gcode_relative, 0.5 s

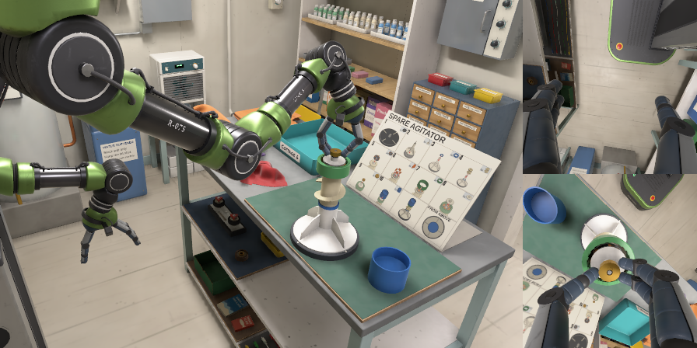R 705 -58 1161, -6 6 -100, -71 70 8, 26, tips 0 -23 145, 12 21 146, -12 19 146. L 152 221 844, 10 0 -99, -99 0 -10, 126, tips 0 75 145, 12 -74 147, -12 -74 147. Base. Camera 33 -791 1645, 45 74 -50, 86 -50 3

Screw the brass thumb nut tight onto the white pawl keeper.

T1 G91 G1 X0.4 Y-0.1 Z-0.1 A0.2 B0.1 C14.4 S6.7
T1 M100 (thumb) 0.0 6.4 -1.3
T1 M100 (index) 0.0 -7.1 -1.9
T1 M100 (middle) 0.0 -6.7 -1.7
